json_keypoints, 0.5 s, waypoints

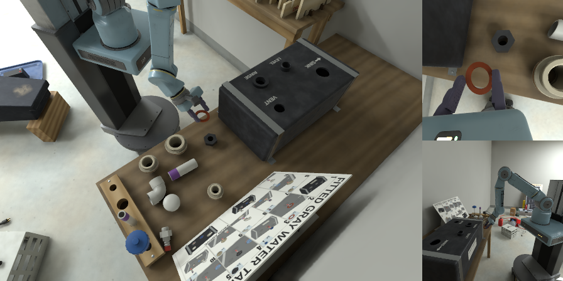R 500 -213 69, 63 -11 -77, -17 -99 0, 50. Camera 732 -649 729, -20 47 -86, 93 37 -1
{"arm": {"points": [424.0, -200.0, 161.0, 505.9, -178.9, 69.0, 493.9, -247.7, 69.0]}}

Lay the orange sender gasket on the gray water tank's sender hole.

{"arm": {"points": [431.9, -178.9, 280.2, 512.7, -156.7, 187.6, 501.9, -225.5, 187.8]}}
